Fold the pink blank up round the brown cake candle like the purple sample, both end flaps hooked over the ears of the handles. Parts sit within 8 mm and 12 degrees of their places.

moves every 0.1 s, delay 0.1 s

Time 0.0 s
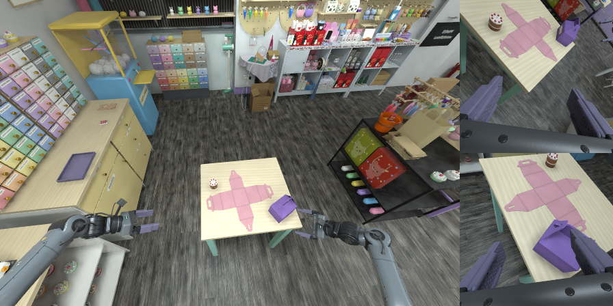C550 R583715319436565541522464591094e604648225 L414695314575558532560461430094e374615227

hold
B499503495
B498511481
B497522464
B496531449
B495537440
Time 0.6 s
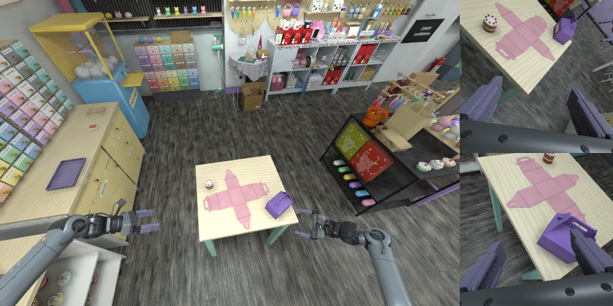C550 R583715319436565541522464591094e605648227 L414695314575558532560461430094e375615225

B495538438
B496536442
B496530450
B497522464
B499511481
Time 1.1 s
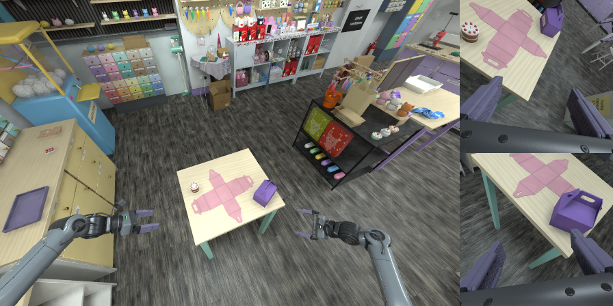C550 R583715319436565541522464591094e605648227 L414695314575558532560461430094e374615225

hold
hold
hold
hold
hold
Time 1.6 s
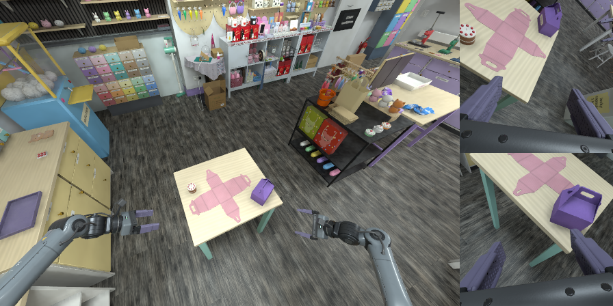C550 R583715319436565541522464591094e604648225 L414695314575558532560461430094e374615227

hold
R497496505503497498460 L502500501499499500460
R492492512507493496460 L504499502498498501460
R485484523512487492460 L508499504496498502460
R477475532518481487500 L511498505494496502500
R469465542526474483465 L516497507492494503460
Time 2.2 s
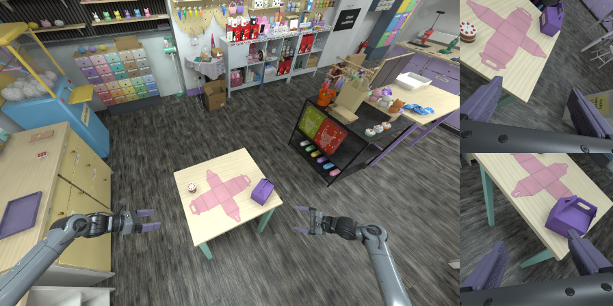C551 R579711325436565541509453588079e604648228 L416695315574560532562459433090e374615227

R462458545531469480500 L518497507491492504460
R459454544533467478500 L518495509491491505460
R458454538533467478500 L517495508491491506470
R459455532532468478500 L516494508492491506500
R460456526532468478500 L515494507493491507500
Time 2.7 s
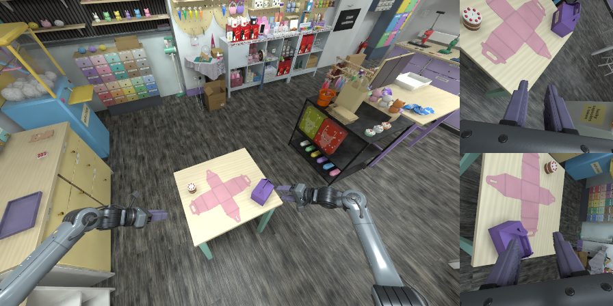C550 R558688348437565542445424535044e604642245 L425693319563571531574455450018e375616228

R462458521532468478500 L514494507493491507500
R462460516532469477500 L513494508494490507500
R464463511532469477500 L512493508495489508500
R466466507531469478500 L510493507495489508500
R469469503530470478500 L509492508496489508500
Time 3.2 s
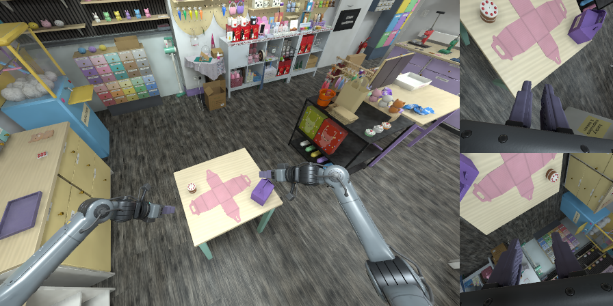C550 R536665358440565545422461451044e603634259 L433689324547582532588461472017e377617233

R471472500529470477500 L508491509497489509500
R474477496529471477500 L507491509498489509500
R477480494528471478500 L506490510499488509500
R480483491527471478500 L505489509500488509500
R484485490527472477500 L504488511502488509500
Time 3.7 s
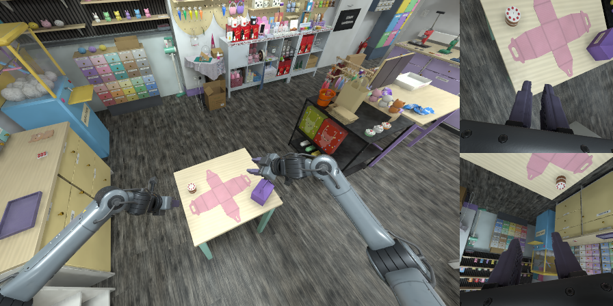C550 R521650358441565548462530413044e603626266 L437684329525590536597476494017e382616240

R487490487525472477500 L504487511502487509500
R490493486524473478500 L503487511503487509500
R495495486524473478500 L502485512504488508500
R498498484523473478500 L502485511505488508500
R500499484522474478500 L502484513506488508500
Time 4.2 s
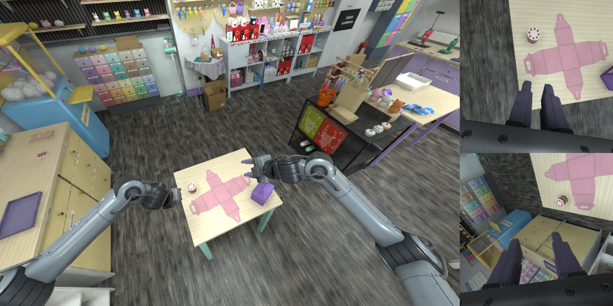C550 R514645351444566550529572437044e607619269 L439677335500590544598492517017e389615249

R503502483521475479500 L502483513506488507500
R507504482520475479500 L502481513508489506500
R510504482519475479500 L502480513509489506500
R511504482518476480500 L502479513509489506500
R513505482517477481500 L502479513509490506500
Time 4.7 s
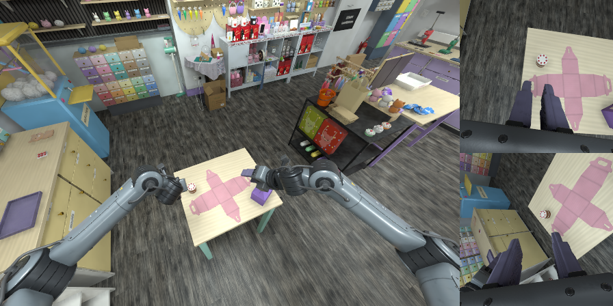C550 R517646341447569550577564493044e615614267 L440667342478582553592500538017e398614258

R512506484514480484500 L503481510508492504500e514490514
R510505487510485488500 L503485508507494503500e506472518
R507503491507490492500 L501489506505496502500e502468516
R504502495504494495500 L499494504502498501500e502478510
R502501498 L500499501501499500500e501491504
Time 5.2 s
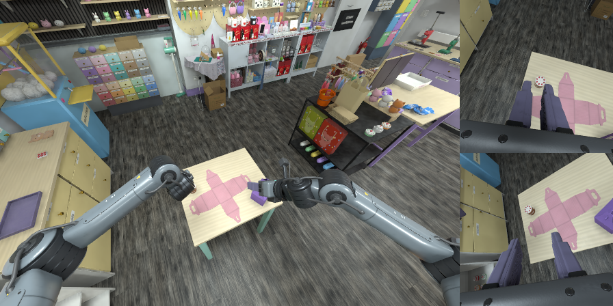C550 R523649333450570550586538534044e623610262 L441657348464571560586500551017e404604266

hold
R500499500500500500500
hold
hold
R499500500
R497499500500499500500
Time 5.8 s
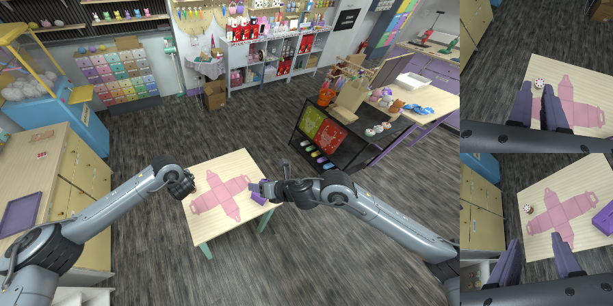C550 R523649332450571550586535536044e623609262 L441657348464571561586499552017e404602267

R494499499e500493505
R491498499501499501500e501487507
R490498499501498501500e501485508
R491499498500498500500e500481510
R493499498e500477511 L500499500
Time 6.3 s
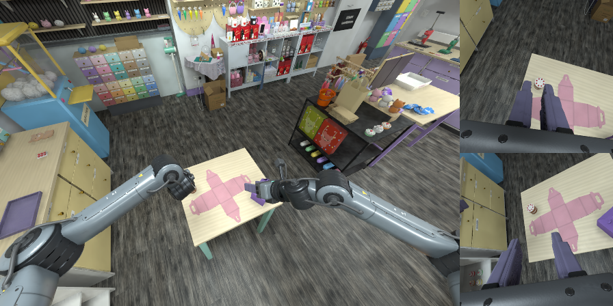C550 R519648332448570549585536539044e623605265 L441657348464571561586499552017e404602267

R495500499500499500500e503475509
R498501499e502474508
R502501500e502473506
R505501500500501499500e503476504
R508501501e504476502
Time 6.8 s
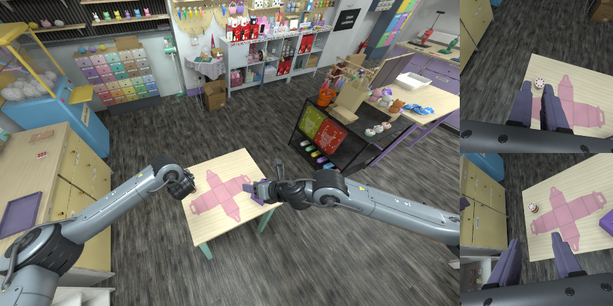C550 R518648332448570549585535540044e624591269 L441657348464571561586499552017e404602267

R509502502499501500500e503478501
R509501502499502500500e503483500
R508501501500502500500e502487499
R507501501500501500500e503488499
R504500501
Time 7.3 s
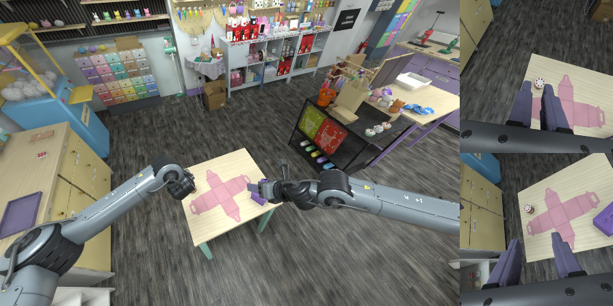C550 R523649332450571550586535537044e625580270 L441657348464571561586499552017e404602267

hold
hold
hold
R501502500 L500502500
R500504500e500504500 L500505500e501504500
R500508500e500508500 L499508500e501508501
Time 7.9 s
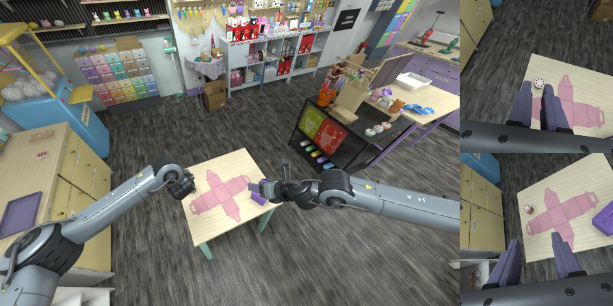C550 R523649333450571550586535537044e625579270 L441657348464571561586499552017e404602267

R500511500e500511500 L500510500e501512500
R500513500e500514500 L500513500e501513500
R500516500e500517500 L500517500e501516500
R500520500e500520500 L499520500e500520500
R500522500e500522500 L500522500e501522500
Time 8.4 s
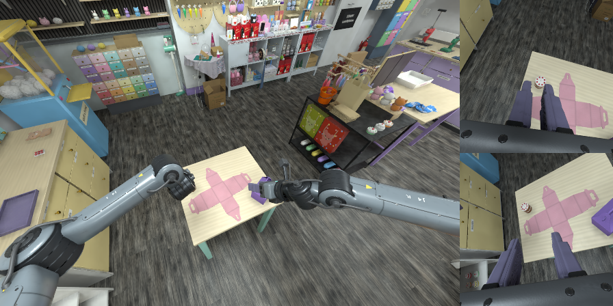C550 R523649333450571550586535537044e625578270 L441657348464571561586500552017e404602267

R500524500e500524500 L500524500e501523500
R500527500e499525500 L500527500e500524499
R500527500e499524500 L500527500e500524499
R500523500e500522500 L500523500e501522500
R500521500e500522500 L500521500e501522500
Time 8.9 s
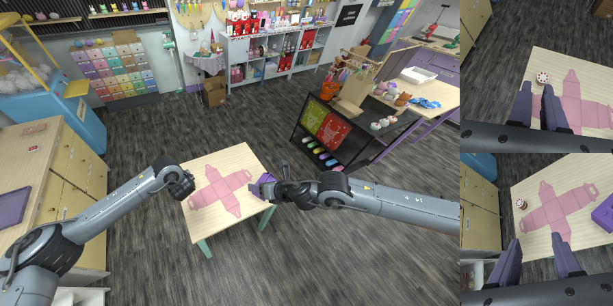C550 R523651333450571550586535537044e625579270 L441658348464571561586500552017e404602267

R500522500e500522500 L500522500e500522500
R500522500e500522500 L500523499e500522500
R500521500e500522500 L500522500e501522500
R500521500e500522500 L500521500e501522500
R500522500e500522500 L500521500e501522500
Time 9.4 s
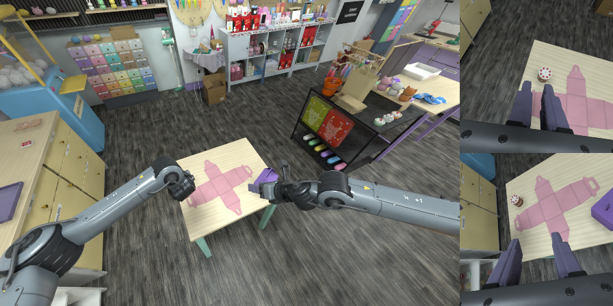C550 R523650333450571550586535537044e625579270 L441658348464571561586500552017e404602267

R500522500e500522500 L500522500e501522500
R500522500e500522500 L500523500e501522500
R500521500e500522500 L500521500e501522500
R500521500e500522500 L500521500e501522500
R500522500e500522500 L500522500e501522500
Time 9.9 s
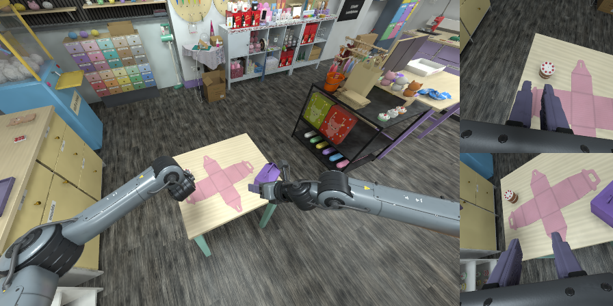C550 R523650333450571550586535537044e625579270 L441658348464571561586500552017e404602267

R500523500e500523500 L500523500e501522500
R500523500e500523500 L500523500e501522500
R500523500e500522500 L500523500e501522500
R500521500e500521500 L500521500e501522500
R500520500e500521500 L500520500e501522500
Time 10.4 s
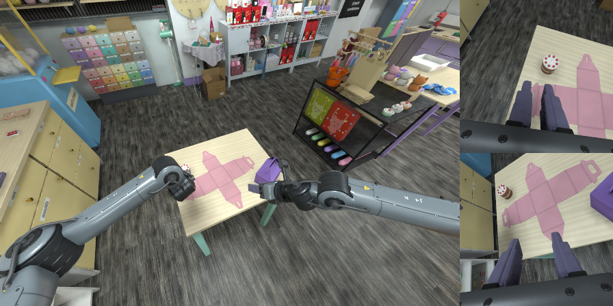C550 R523651333450571550586535537044e625579270 L441658348464571561586500552017e404602267

R500523500e500523500 L500522500e500522500
R500523500e500523500 L500523500e500522500
R500521500e500522500 L499522500e501522500
R500522500e500522500 L500522500e501522500
R500522500e500522500 L500521500e501522500
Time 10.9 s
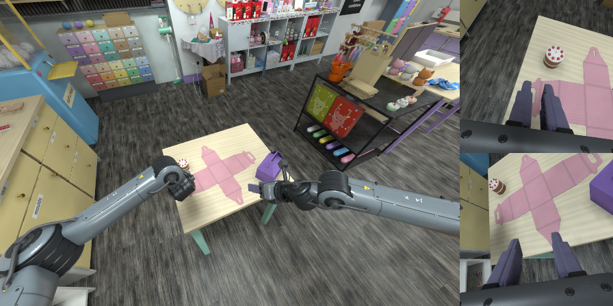C550 R523650333450571550586535537044e625579270 L441658348464571561586500552017e404602267

R500521500e500522500 L500521500e501522500
R500522500e500522500 L500523500e501522500
R500523500e500522500 L500524500e501522500
R500522500e500522500 L500522500e501522500
R500522500e500522500 L500521500e501522500
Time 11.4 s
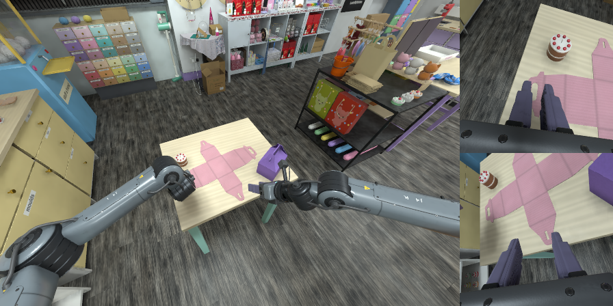C550 R523650333450571550586535537044e625579270 L441658348464571561586500552017e404602267

R500522500e500522500 L500521500e501522500
R500520500e500521500 L500520500e501522500
R500517500e500520500 L500518500e501521501
R500514500e500518500 L500515500e501518501
R500512500e500513500 L500511500e501513500
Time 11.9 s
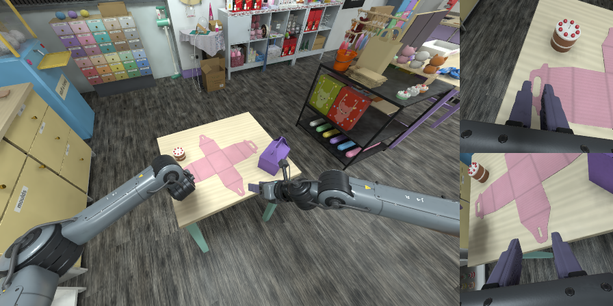C550 R523649333450571550586535537044e625578270 L441657348464571561586500552017e404602267

R500509500e500508500 L500508500e501508500
R500506500e500505500 L500506500e501504500
hold
hold
L499501501
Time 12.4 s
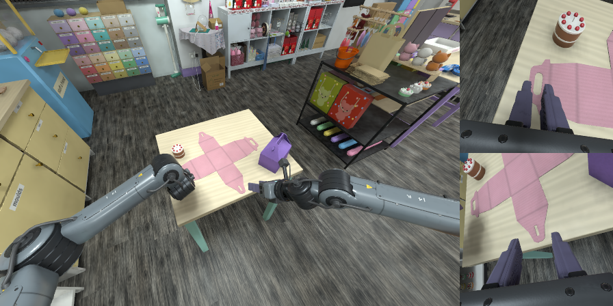C550 R523648333450571550586535537044e625578270 L441656348464571561586500552017e404601267

L497504503
L495507506
L491512510500500501500
L487516514
L487517514500500500500
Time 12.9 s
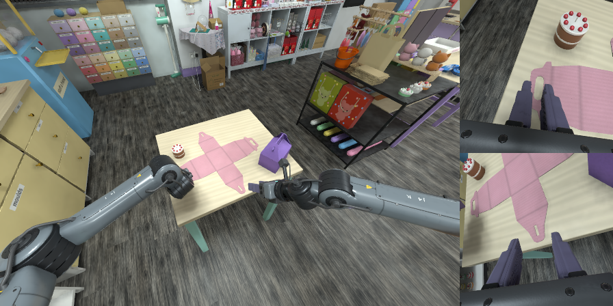C550 R523649332450571550586535537044e625578270 L439659351463571561586500552017e403601267

L490516512
L495514507
L498510503
L500507501
L500504500
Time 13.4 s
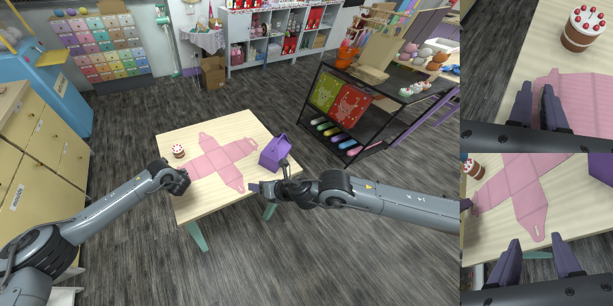C550 R523649332450571550586535537044e625578270 L434667356463571561586500552017e401602266

L500503499
hold
hold
L500503500499500500483
hold
hold
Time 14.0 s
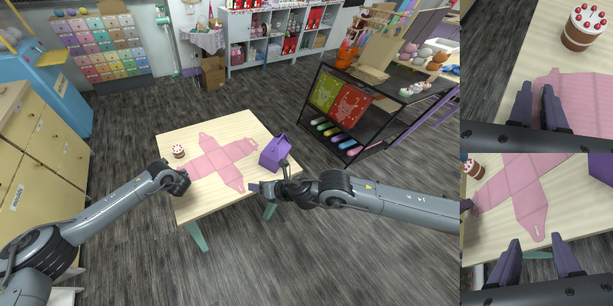C550 R523649333450571550586535537044e625578270 L434668356463570561586500552017e401602266

L500503499
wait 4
L499502499
L499500499
L498498498
L496497498500501500500
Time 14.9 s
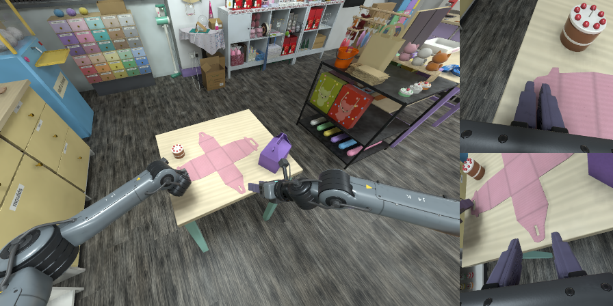C550 R523649333450571550586535537044e625578270 L434668356463571560586500552010e401602266

L492498499500502500500
L485499498500504500500
L478499496500507500500
L472500493500509500500
L469500491500511500500
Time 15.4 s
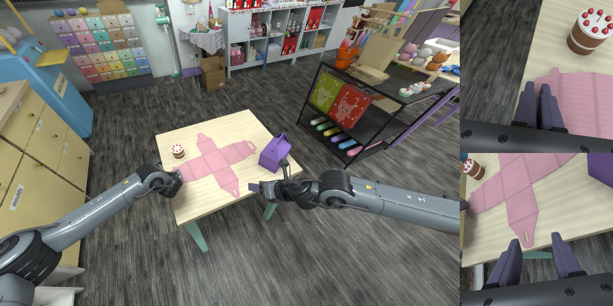C550 R523649333450571550586535537044e625578270 L428667355467571563589501546010e393599262

L471500490500512500500
L475500490500512499500
L480501489500512499500
L483500488500512500500
L488499487500512500500
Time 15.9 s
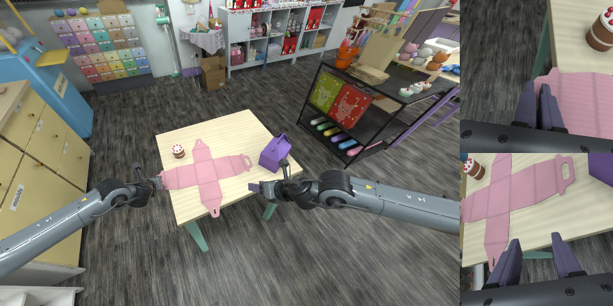C550 R523649332450571550586535537044e625578270 L413667349482571568597500525010e376593247

L492500486500511500500
L497500486500511500500
L501501486500511500500
L503500487500510500500
L504500489500508500500
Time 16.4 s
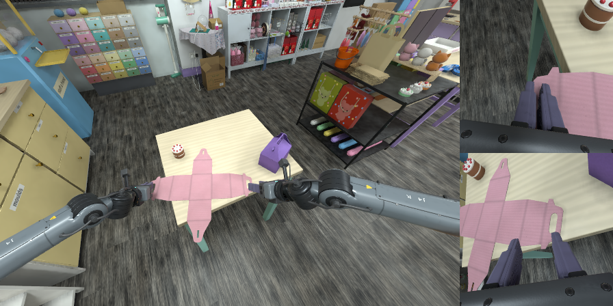C550 R523649332450571550586535537044e625578270 L410667341497571571600501503010e368590235

L504500492500505500500
L502501495500503499500
hold
L500500500500500500500
hold
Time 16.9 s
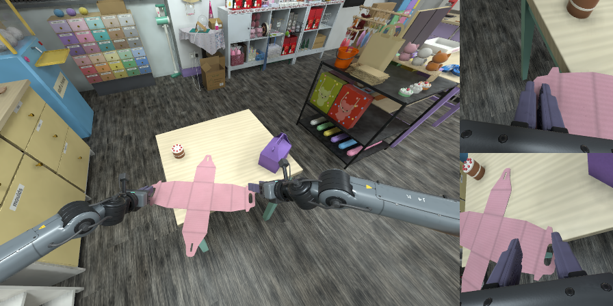C550 R523649332450571550586535537044e625578270 L411667338504571571600500494010e366589231

hold
L500500500500500500540
L500500500500500500540
L500500500500500500540
L500500500500500500540
L500500500500500500540
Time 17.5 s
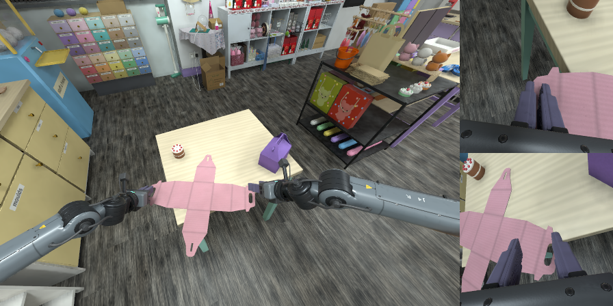C550 R523649332450571550586535537044e625578270 L411667338504571571600500494016e366589231

L500500500500500500540
L500500500500500500540
hold
hold
hold
